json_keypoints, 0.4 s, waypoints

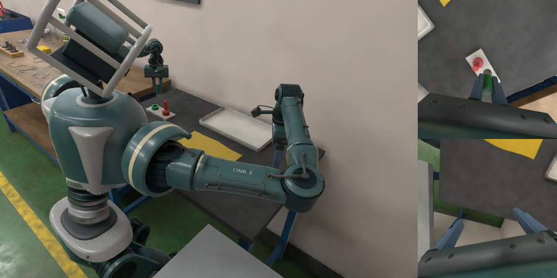R 419 -346 179, 0 -1 -100, 86 50 -1, 110. L 506 343 150, -1 -1 -100, -74 68 0, 17. Base. Camera -273 -616 710, 64 51 -57, 65 -76 4
{"right": {"points": [419.3, -344.5, 299.3, 362.7, -378.4, 179.9, 475.1, -313.1, 178.8]}, "left": {"points": [507.5, 343.2, 270.2, 492.6, 355.1, 150.2, 519.9, 329.9, 150.1]}, "base": [0.0, 0.0, 0.000]}

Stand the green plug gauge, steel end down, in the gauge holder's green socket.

{"right": {"points": [419.3, -344.6, 299.2, 362.6, -378.5, 179.8, 475.0, -313.2, 178.7]}, "left": {"points": [533.4, 401.8, 258.8, 525.1, 408.1, 138.8, 540.3, 395.0, 138.8]}, "base": [-0.1, 0.0, -0.001]}
